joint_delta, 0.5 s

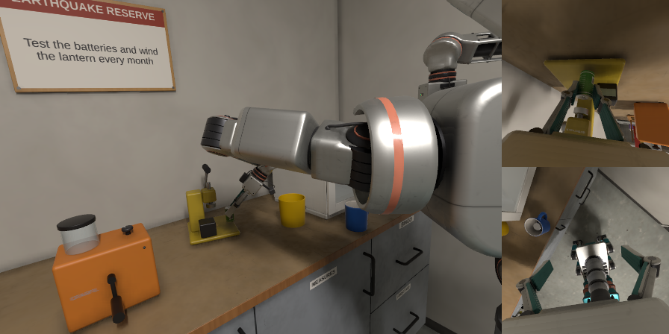R joints 124 10 -91 94 -95 113 -132, 419 9 319, 0 0 -100, 0 -100 0, 144. L joints 116 68 -135 95 -154 112 -89, 479 708 81, -11 66 -74, -99 -17 0, 32. Torso joints 290. Camera -413 406 440, 96 22 -19, 20 -98 -8

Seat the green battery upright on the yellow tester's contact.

L493532502440508447457468
